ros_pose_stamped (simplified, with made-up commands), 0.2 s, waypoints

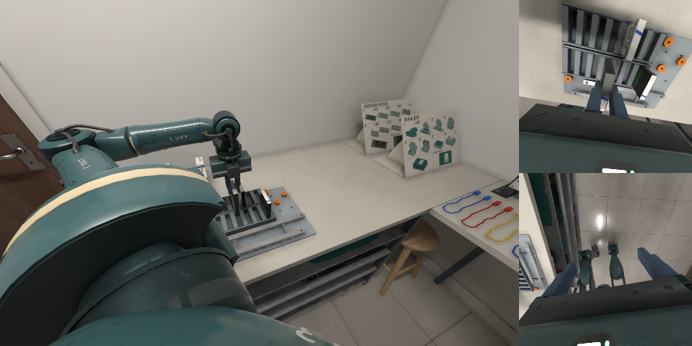R 398 -124 312, 0 0 -100, 0 -100 0, 110. L 259 454 167, 0 0 -100, 96 -28 0, 14. Base. Head 54 36. Camera 81 71 532, 48 65 -59, 81 -59 0
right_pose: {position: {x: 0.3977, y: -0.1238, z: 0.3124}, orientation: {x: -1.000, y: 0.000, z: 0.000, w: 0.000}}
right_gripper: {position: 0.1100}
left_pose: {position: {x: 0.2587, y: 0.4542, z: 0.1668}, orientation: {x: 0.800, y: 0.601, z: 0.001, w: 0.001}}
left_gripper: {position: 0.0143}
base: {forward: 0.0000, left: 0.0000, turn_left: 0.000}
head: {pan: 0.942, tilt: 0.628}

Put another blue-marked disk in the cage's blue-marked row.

right_pose: {position: {x: 0.3975, y: -0.1236, z: 0.3127}, orientation: {x: -1.000, y: 0.000, z: 0.000, w: 0.000}}
left_pose: {position: {x: 0.2495, y: 0.4858, z: 0.2048}, orientation: {x: 0.797, y: 0.604, z: -0.003, w: 0.002}}
left_gripper: {position: 0.0003}
base: {forward: -0.0001, left: 0.0000, turn_left: 0.000}
head: {pan: 0.939, tilt: 0.628}
